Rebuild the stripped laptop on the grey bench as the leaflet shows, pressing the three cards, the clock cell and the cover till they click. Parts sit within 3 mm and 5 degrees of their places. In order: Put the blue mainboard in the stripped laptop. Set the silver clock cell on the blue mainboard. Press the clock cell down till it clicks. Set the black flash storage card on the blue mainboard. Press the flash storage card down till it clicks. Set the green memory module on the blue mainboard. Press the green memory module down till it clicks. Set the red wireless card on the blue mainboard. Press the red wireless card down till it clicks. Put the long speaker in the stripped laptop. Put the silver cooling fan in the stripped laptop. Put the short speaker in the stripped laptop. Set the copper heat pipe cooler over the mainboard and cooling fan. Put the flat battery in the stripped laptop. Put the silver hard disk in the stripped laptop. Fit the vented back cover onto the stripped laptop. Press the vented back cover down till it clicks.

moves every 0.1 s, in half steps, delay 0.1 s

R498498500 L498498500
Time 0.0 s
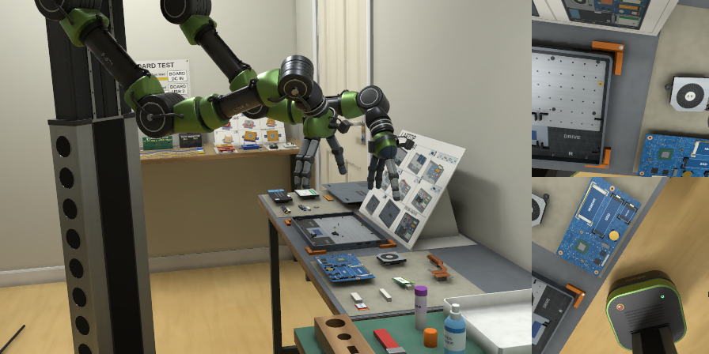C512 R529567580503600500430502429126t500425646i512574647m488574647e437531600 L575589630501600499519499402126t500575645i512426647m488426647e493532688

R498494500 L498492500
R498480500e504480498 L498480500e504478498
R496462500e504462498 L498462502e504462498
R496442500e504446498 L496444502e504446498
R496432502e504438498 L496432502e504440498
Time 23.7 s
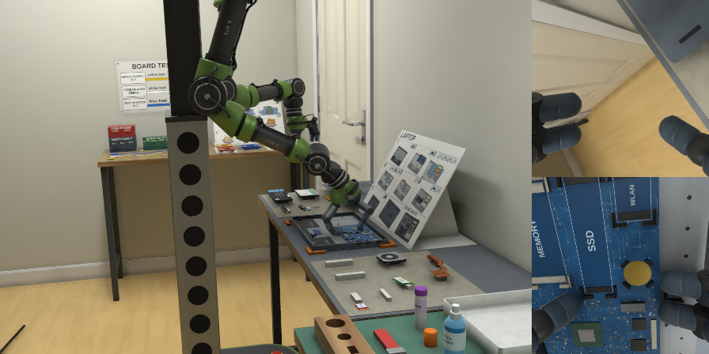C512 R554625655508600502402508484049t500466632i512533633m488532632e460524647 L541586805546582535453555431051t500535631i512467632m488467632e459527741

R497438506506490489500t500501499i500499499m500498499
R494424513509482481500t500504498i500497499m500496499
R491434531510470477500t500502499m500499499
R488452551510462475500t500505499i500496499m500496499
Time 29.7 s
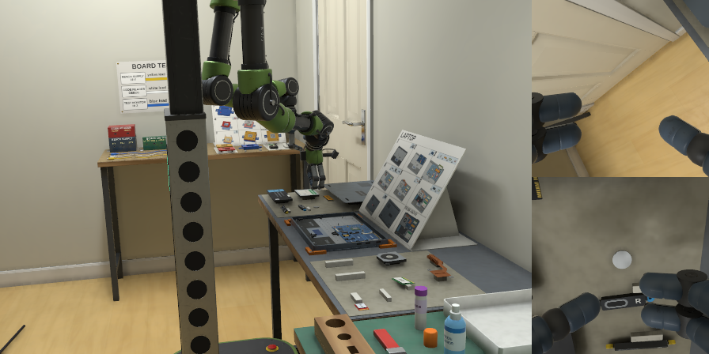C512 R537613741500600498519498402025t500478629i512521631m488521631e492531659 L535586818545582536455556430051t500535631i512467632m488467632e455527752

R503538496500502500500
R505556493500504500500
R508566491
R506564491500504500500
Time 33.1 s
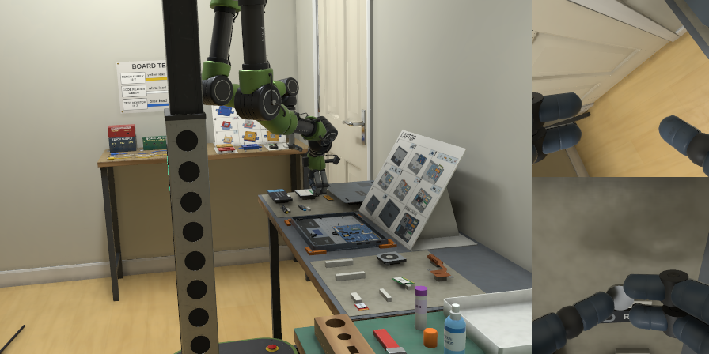C512 R539616738501600498532497405007t500487629i512511631m488512631e492531660 L535586819545582536455555430051t500535631i512467632m488467632e455527752

R518488389498450500500
R520496382498448500500
R518498377498448500500
R518500377498448500500
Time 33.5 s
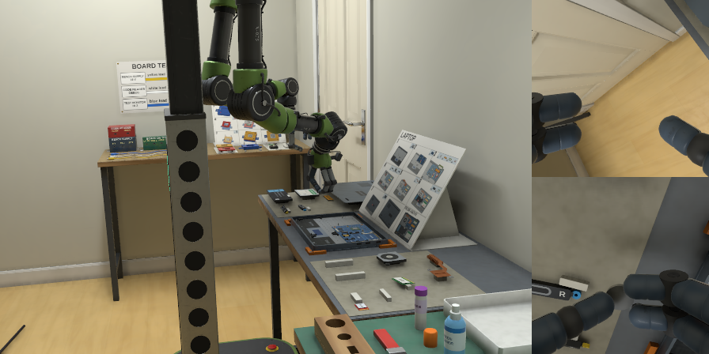C512 R542613723502600498556497417007t500487629i512511631m488512631e487530657 L535586819545582536455555430051t500535631i512467632m488467632e455527752

R518500377498450500500
R518500377498450500500
R519500375498448502500
R519500375498448502500
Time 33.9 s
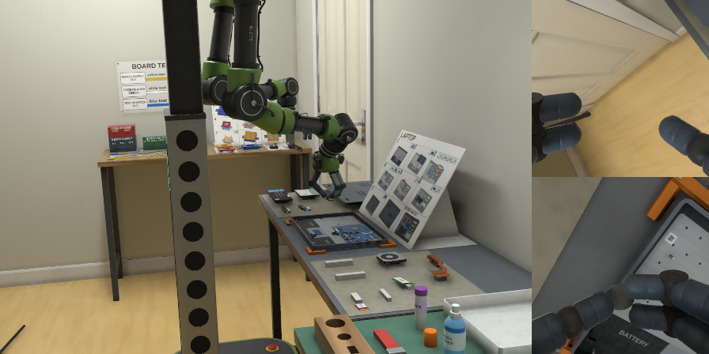C512 R545613704503600499577497436007t500487629i512511631m488512631e483530657 L535586819545582536455555430051t500535631i512467632m488467632e455527752

R519500375496448499500
R518500377496450497500
R516500377495450493500i500499500
R518500379496452489500
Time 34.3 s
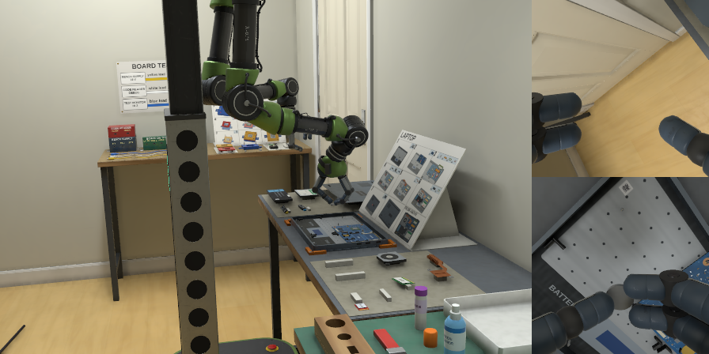C512 R548613684503600500591497459007t500487629i512511631m488512631e482530659 L535586819545582536455555430051t500535631i512467632m488467632e455527752

R516500381494452487500
R517502383494450489500
R516504389493450495500
R515516405493452505500
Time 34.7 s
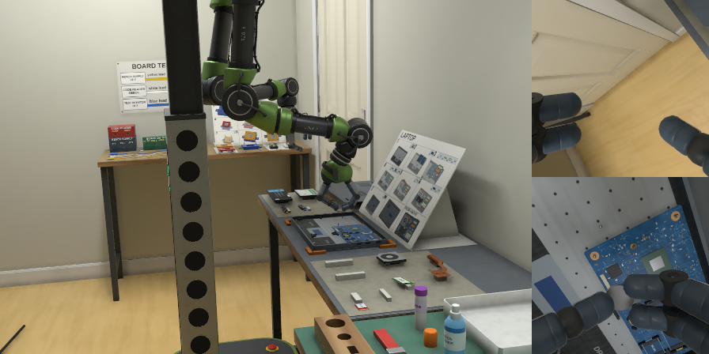C512 R550613666509600501598491484007t500487629i512511631m488512631e480530662 L535586819545582536455555430051t500535631i512467632m488467632e455527752

R514530425494456513500
R511540451496464513500
R507542473496470509500
R502532488
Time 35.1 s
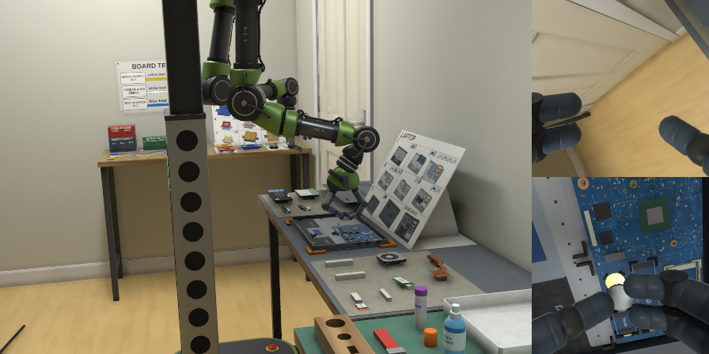C512 R552616653505600501599495509007t500487629i512511631m488513631e486530662 L535586819545582536455555430051t500535631i512467632m488467632e455527752

R499518496498490502500
R498506498
hold
hold
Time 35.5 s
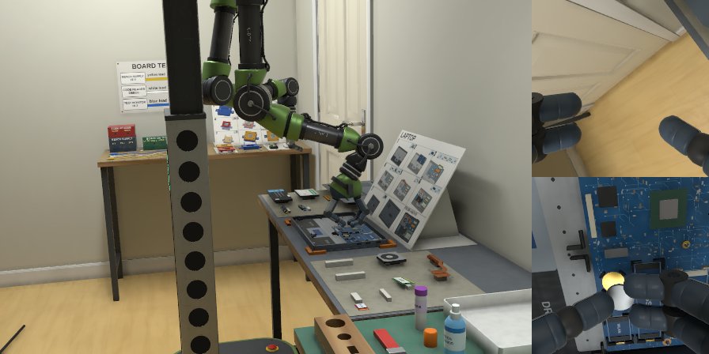C512 R553620652503600500599497517007t500487629i512511631m488513631e489531662 L536586819545582536455555430051t500535631i512467632m488467632e455527752

hold
R496514499
R492528497
R492534497
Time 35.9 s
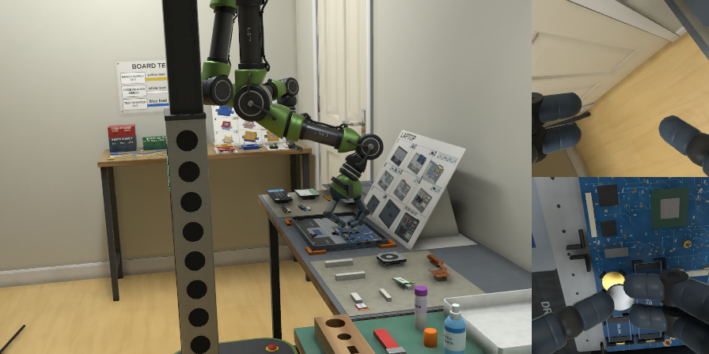C512 R553621651503600500599497517007t500487629i512511631m488513631e489531662 L535586819545582536455555430051t500535631i512467632m488467632e455527752

R494530497
R496518499
hold
hold
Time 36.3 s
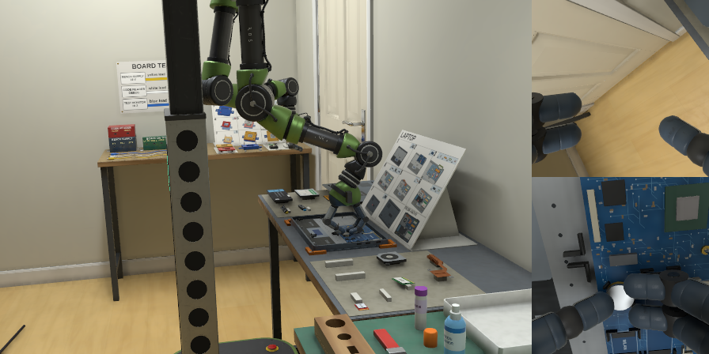C512 R552626651503600500599497517007t500487629i512511631m488512631e491531662 L535586819545582536455555430051t500535631i512467632m488467632e455527752

R498502500
hold
hold
Rt500502499i500499500
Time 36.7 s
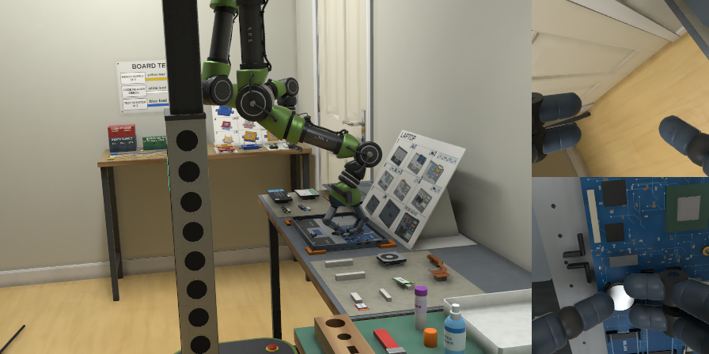C512 R552626651503600500599497517007t500487629i512511631m488512631e491531662 L535586819545582536455555430051t500535631i512467632m488467632e455527752

Rt500501500i500499500m500499499
Rt500499500i500501500m500501500
Rt500498500i500502500m500502500
Rt500496500i500504500m500504500
Rt500495500i500505500m500504500
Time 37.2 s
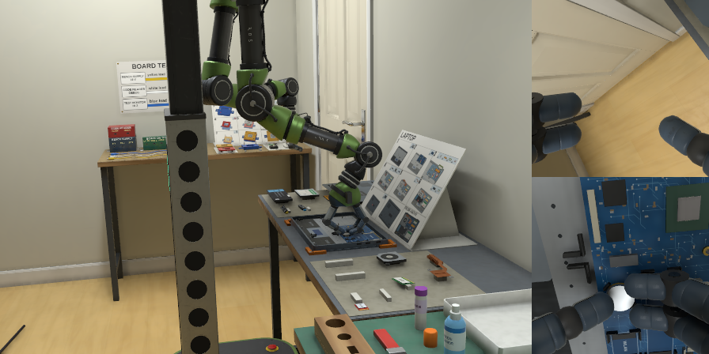C512 R552626651503600500599497517008t500487628i512511631m488513631e491531662 L535586819545582536455555430051t500535631i512467632m488467632e455527752

Rt500497500
Rt500499500i500503500
Ri500503501
hold
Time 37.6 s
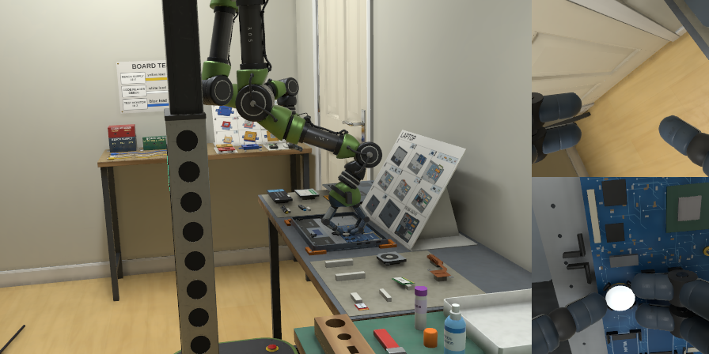C512 R552626651503600500599497517017t500483629i512516631m488517631e491531662 L535586819545582536455555430051t500535631i512467632m488467632e455527752

hold
R502492500501500494500
R506486501503500486500
R510482502504500476500i500501500
R513484504506500467500t500500501
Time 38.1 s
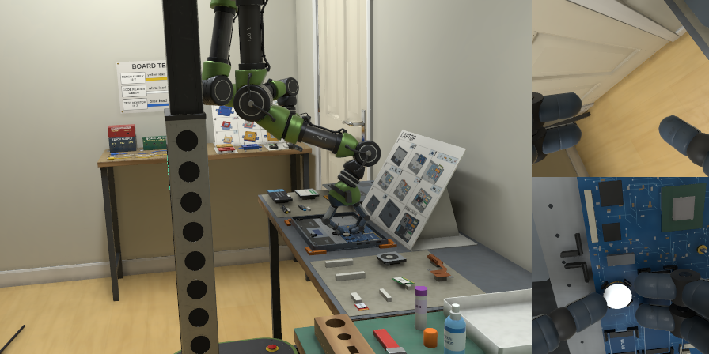C512 R553625651507600501598493517017t500483629i512518631m488517631e490531662 L536586819545582536455555430051t500535631i512467632m488467632e455527752

R513490504506500467500i500500499
R511496504505500470500t500499501
R508508501i500499500
R504518501
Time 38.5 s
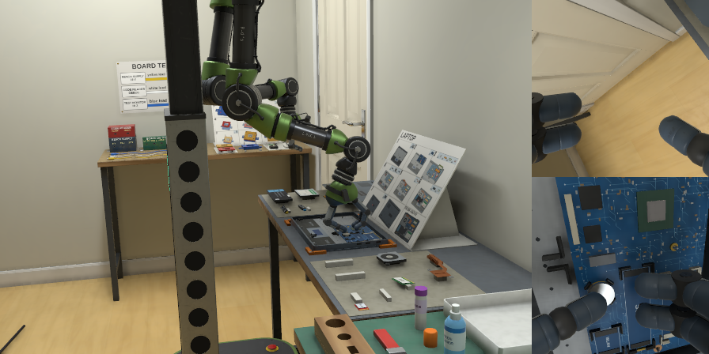C512 R555623652523597503596477516018t500482630i512518631m488517631e482530663 L535586819545582536455555430051t500535631i512467632m488467632e455527752

R502526500
R502528500
R504526501
Rt500496504
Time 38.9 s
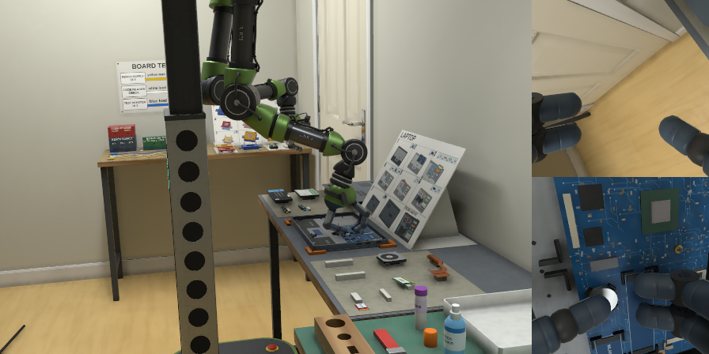C512 R555626652525597503595475516014t500486626i512517631m488517631e481530663 L535586819545582536455556430051t500535631i512467632m488467632e455527752

Rt500494506
R508516499t500493508
Rt500491509
Rt500490510
Rt500489510 Lt500504506i500496506m500496506
R508514499t500488511 L506502491502508502500t500511514i500488514m500488514
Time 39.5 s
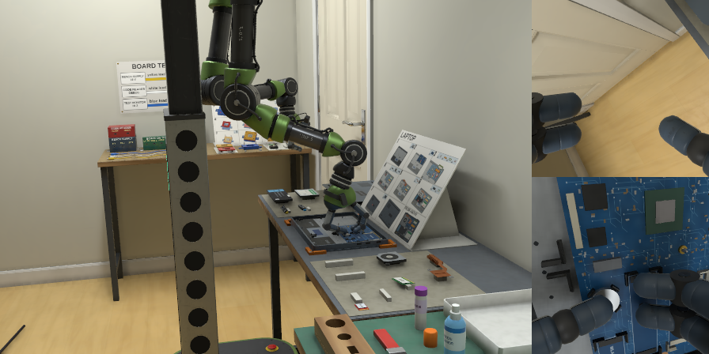C512 R554626652525597503595475516013t500486625i512517631m488517631e482530663 L535586819545582536455556430051t500535631i512466633m488466633e455527752

R508510501t500487511 L508506481505518507500t500517513i500481513m500481513
R508508501t500486511 L510512469506530511500t500524508i500481507m500481507
R506506501t500486510 L511514461508538514500t500527502i500477502m500477502
R504504501 L512516457510542514500t500519501i500482501m500482501
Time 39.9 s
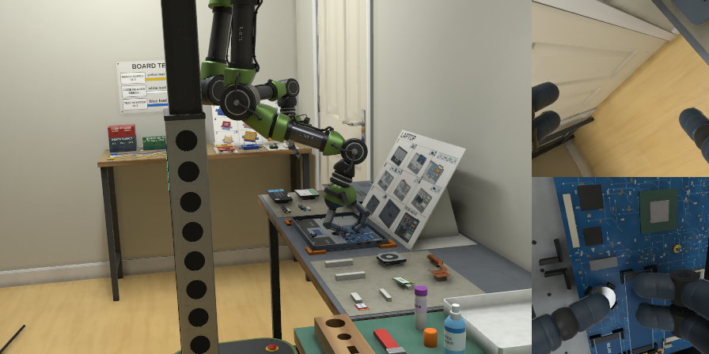C512 R555625652525597503595475516016t500484629i512517631m488517631e481530663 L535587816546583533446555436095t500558646i512445647m488445647e454527753

R504502501t500487508 L512518457510546514500t500512499i500488500m500488500
R502498500 L510518455509548516500t500506500i500493500m500493500
R502496500501500496500 L510518455509548516500
R500492500t500490504 L510518455511548516500t500501500
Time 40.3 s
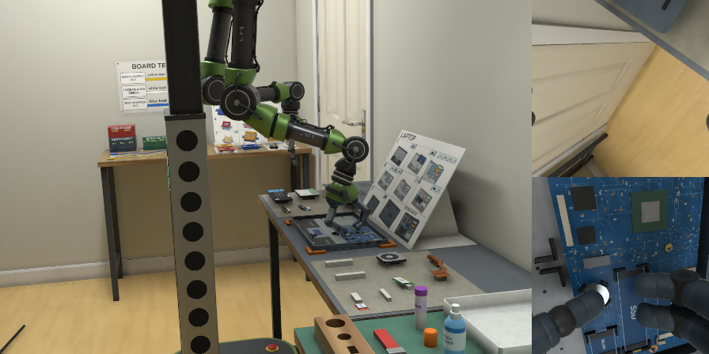C512 R556623652525597504595475516020t500480633i512517631m488517631e481530663 L537590809546585526428553455126t500575646i512427647m488427647e452527755

R498488500501500494500 L510518455511546516500i500499500m500499500
R498482500499500494500t500494501 L508518455511548516500
R500478500497500493500t500498499 L508518455509548516500
R502472502498500491500t500505496 L508518455509548516500
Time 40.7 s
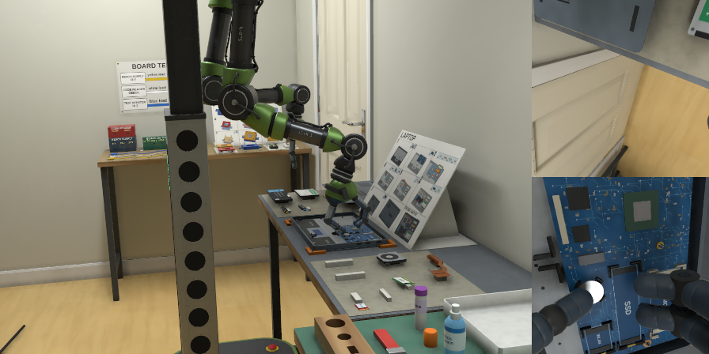C512 R556621652528596504595472516028t500472636i512517631m488517631e479530664 L539593802545587520415548478126t500575646i512426647m488426647e451527759

R504470503498500491500t500509495 L510518455509546516500
R504466503498500491500t500508496 L510518455509546516500
R504466503498500491500 L510520455509548516500
R504464501498500489500 L510518455509548516500
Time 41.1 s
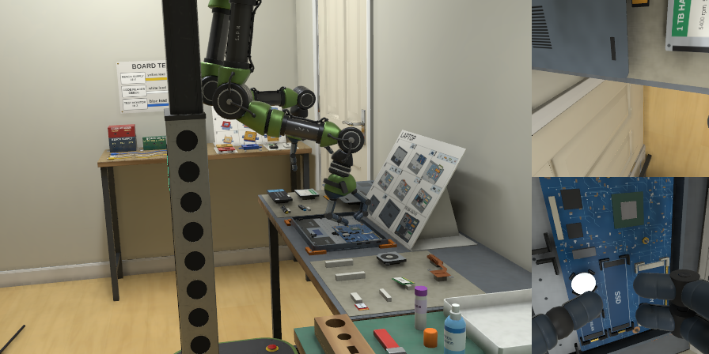C512 R557617652532595502593468517019t500480631i512517631m488517631e476529664 L540596795541590514409541503126t500575646i512426647m488426647e451527764

R506464501498500489500t500501499 L510518455509548516500
R504464501498502489500 L510518455510548514500
R504464503496502489500 L508520455508548514500
R506462503496502489500 L508520457506548513500
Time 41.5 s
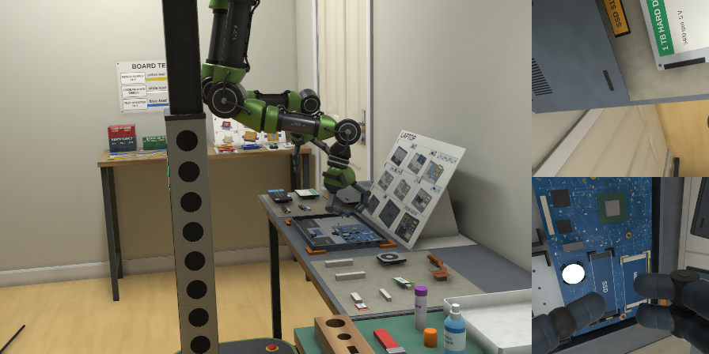C512 R558611653537593501592464517018t500482629i512517631m488517631e472528664 L542599788536593508410533529126t500575646i512426647m488426647e453528768

R506462503496500489500 L508518457504548511500
R506462501498500489500 L510518457504550511500
R504464501498500489500 L510518457502550511500
R504464501498500489500 L510518457502550511500
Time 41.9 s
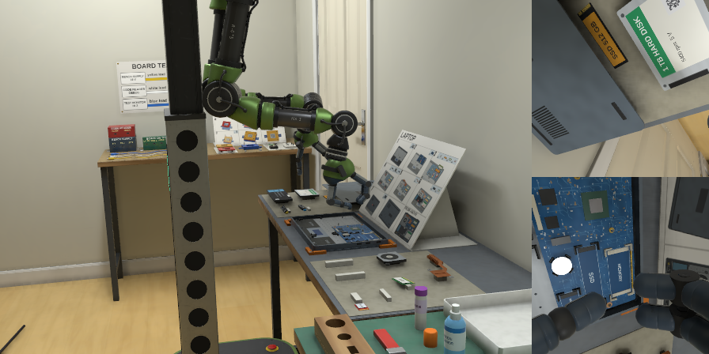C512 R559605653542591499589459517018t500482629i512517631m488517631e468527664 L543602781532595502419526553126t500575646i512426647m488426647e455529770

R504464503496500489500 L510518457502550511500
R504464503496500489500 L510518457502550511500
R504464503498500489500 L510516457502550511500
R504464503498502491500 L508518457502550511500
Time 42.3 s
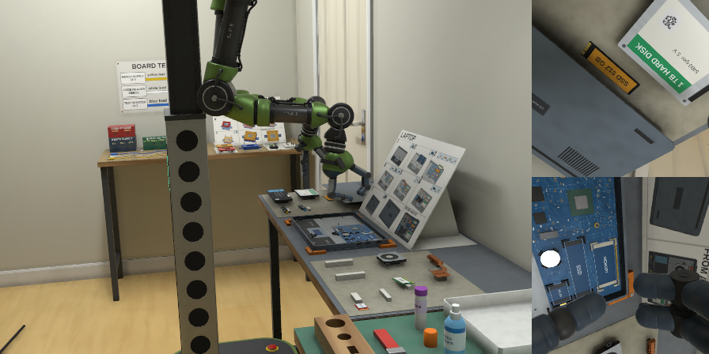C512 R560599653547588497587454518018t500482629i512517631m488517631e465526664 L545605774526597496435521573126t500575646i512426647m488426647e458529772

R506464503498502491500 L508518457502548511500
R506466503498502491500 L510518457502548511500
R504468501498500491500 L510516457502550511500
R502472500498500491500 L510518457502550511500
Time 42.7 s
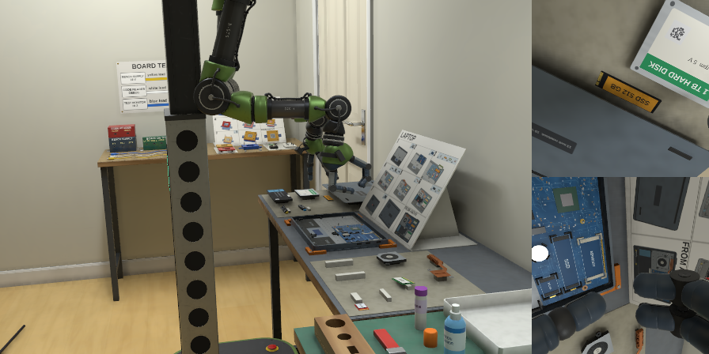C512 R561594654551586495585450518018t500482629i512517631m488517631e462525663 L546608767518598491455516588126t500575646i512426647m488426647e462530773

R502474500498500491500 L510518455502550511500
R502476500 L510518455502550511500
R504478501499500494500 L510518457502550511500
R502482500499500496500 L510516459502548511500
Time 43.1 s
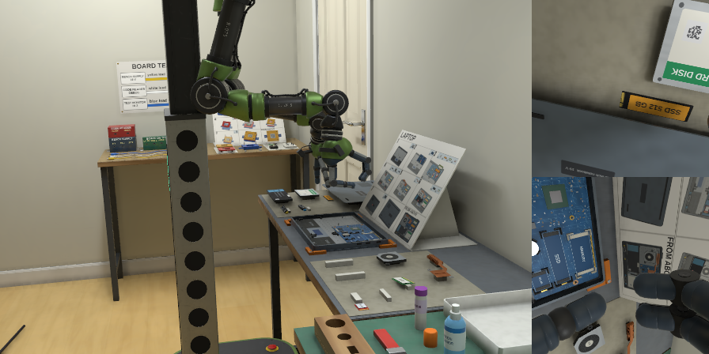C512 R562590654554584494583447519018t500482629i512517631m488517631e460525663 L548611760509599489480513597126t500575646i512426647m488426647e466530773

R502486502499500496500 L509516461502544511500
R500488502499500496500 L508512465502538509500
R500488502 L507510473501530506500
L501506482501520504500
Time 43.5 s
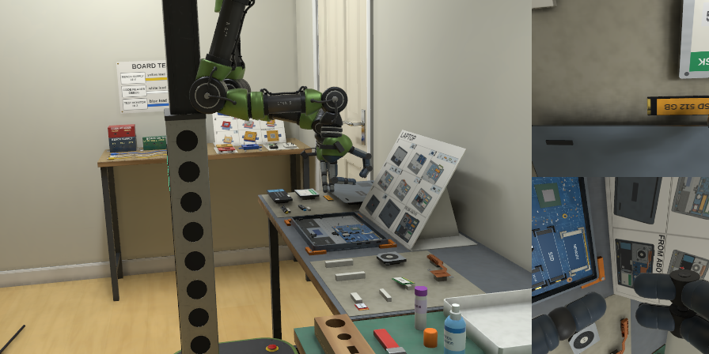C512 R562588654556582494582446519018t500482629i512517631m488517631e459524662 L549614754501599489503511599126t500575646i512426647m488426647e471531772

hold
hold
hold
hold
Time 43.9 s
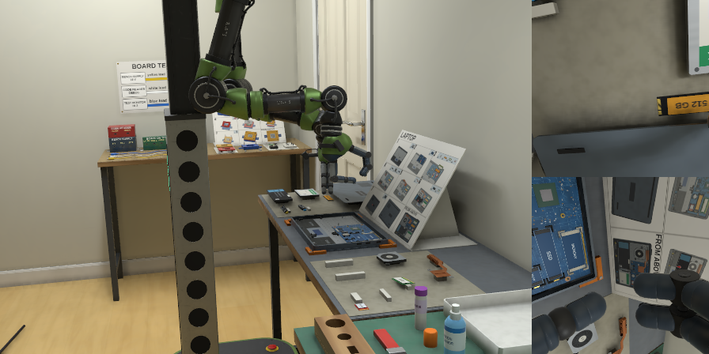C512 R562587654557582494581445519018t500482629i512517631m488517631e459524662 L549614752499599490509510599126t500575646i512426647m488426647e472531772

L500518500
L500536498
L500544498
L500542498
L498536498
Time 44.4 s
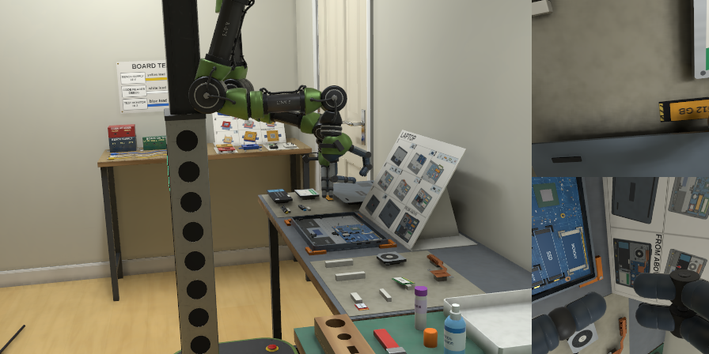C512 R562587654557582494581445519018t500482629i512517631m488517631e459524662 L549618752499599490509510599126t500575646i512426647m488426647e474531771

L498530498
L498520500
L498510500
L491506492
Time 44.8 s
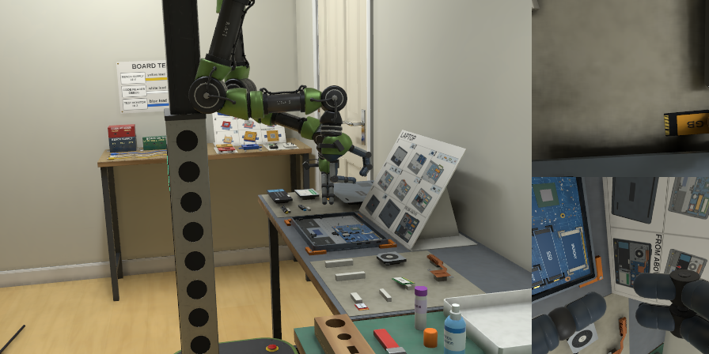C512 R562587654557582494581445519018t500482629i512517631m488517631e459524662 L550623752499599490509510599126t500576645i512426647m488426647e476531770

L484506485
L480504478
L474504475
L472502473t500495502
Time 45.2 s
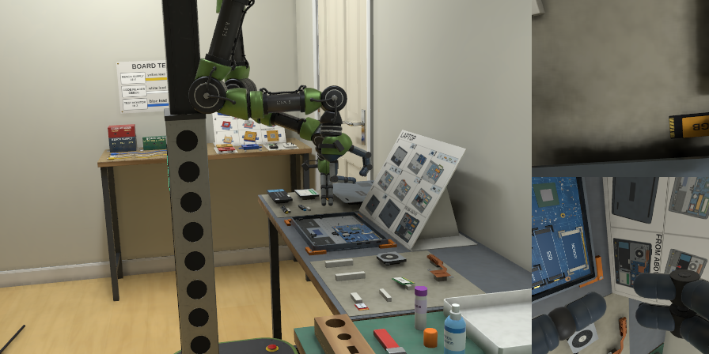C512 R562587654557582494581445519018t500482629i512517631m488517631e459524662 L549624750500600491509509599126t500579644i512426647m488426647e476531770

L473502471t500494503
L473502469t500493503
L473502469t500493503
L475502471496500501500t500492503
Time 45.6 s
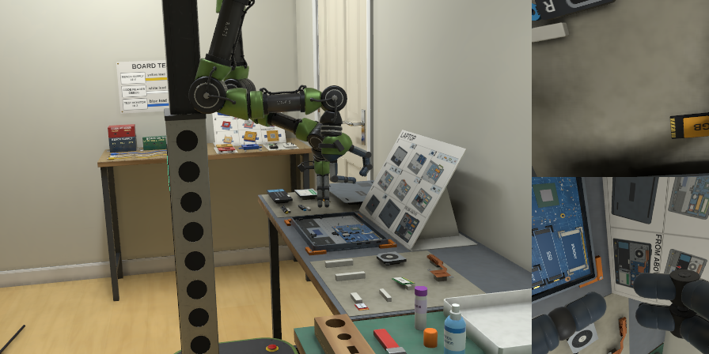C512 R562587654557582494581445519018t500482629i512517631m488517631e459524662 L545624746500600491510509599126t500579644i512426647m488426647e475531771

L476502473t500492503
L483502481t500492503
L488500488t500492503
L493490495t500492503
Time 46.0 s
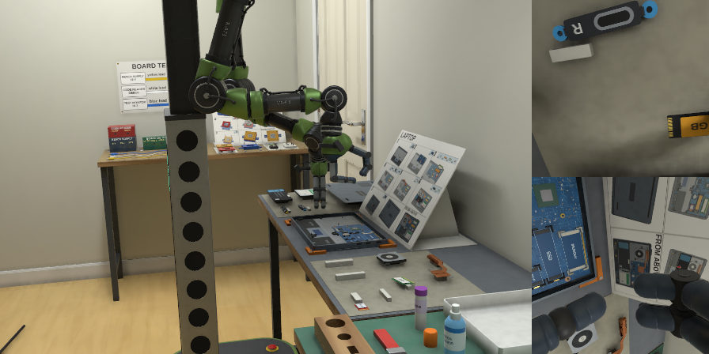C512 R562587654557582494581445519018t500482629i512517631m488517631e459524662 L542624742500600491510509599126t500577645i512426647m488426647e474531771

L496478497
L496478499t500494503
L498484500t500500501
Lt500504499
